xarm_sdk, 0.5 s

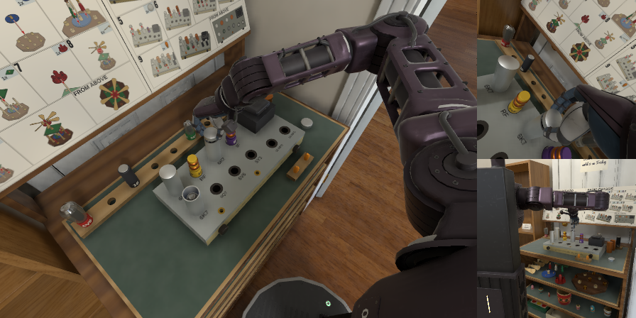R 436 -362 160, 0 0 -100, 99 -14 0, 29, tips 12 18 104, 20 59 105, 5 60 105, -8 35 47, -18 35 43. Base. Camera 255 -15 614, 17 -54 -83, -96 -29 -1
arm.set_servo_cartesian([436.4, -361.8, 160.3, -179.9, 0.0, 81.8])
arm.set_gripper_position(311)
arm.move_thumb(12.1, 17.7, 104.4)
arm.move_index(19.6, 59.0, 105.1)
arm.move_middle(5.2, 60.5, 105.1)
arm.move_ring(-8.1, 35.4, 47.3)
arm.move_little(-18.2, 34.8, 42.7)
base.move(0.0, 0.0, 0.0)

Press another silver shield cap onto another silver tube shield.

arm.set_servo_cartesian([436.0, -361.7, 146.2, -179.9, 0.0, 81.8])
arm.set_gripper_position(153)
arm.move_thumb(15.4, 49.5, 92.4)
arm.move_index(17.7, 43.3, 100.3)
arm.move_middle(4.8, 44.5, 99.1)
arm.move_ring(-8.1, 35.6, 47.2)
arm.move_little(-17.7, 34.1, 43.3)
base.move(-0.1, 0.0, 0.0)
